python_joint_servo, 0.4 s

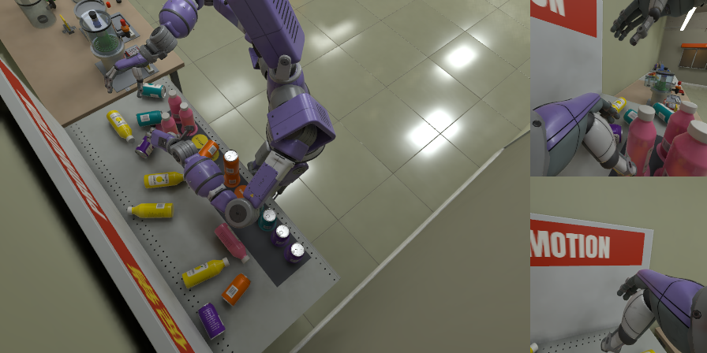R joints 116 59 -105 116 43 -38 99, 541 -115 306, 34 54 -77, 93 -11 34, 77, tips 15 1 125, 21 93 125, 4 93 126, -12 93 122. L joints 60 39 -67 110 50 -37 59, 447 -47 118, -10 -64 -76, -93 33 -16, 79, tips 15 1 125, 21 -94 126, 4 -93 125, -12 -94 122. Torso joints 530. Base. Camera 290 693 1214, -15 -40 -90, -97 22 7
right.servo_j([2.032, 1.021, -1.826, 2.030, 0.754, -0.657, 1.732])
right.gripper.move(0.077)
right.move_thumb(0.015, 0.001, 0.125)
right.move_index(0.021, 0.093, 0.125)
right.move_middle(0.004, 0.093, 0.126)
right.move_ring(-0.012, 0.093, 0.122)
left.servo_j([1.046, 0.679, -1.171, 1.915, 0.869, -0.650, 1.036])
left.gripper.move(0.079)
left.move_thumb(0.015, 0.001, 0.125)
left.move_index(0.021, -0.094, 0.126)
left.move_middle(0.004, -0.093, 0.125)
left.move_ring(-0.012, -0.094, 0.122)
torso.move(0.530)
base.move(0.000, 0.000, 0.000)

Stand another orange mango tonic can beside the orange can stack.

left.servo_j([0.900, 0.834, -1.163, 1.988, 0.873, -0.256, 1.006])
left.gripper.move(0.078)
left.move_thumb(0.015, 0.000, 0.124)
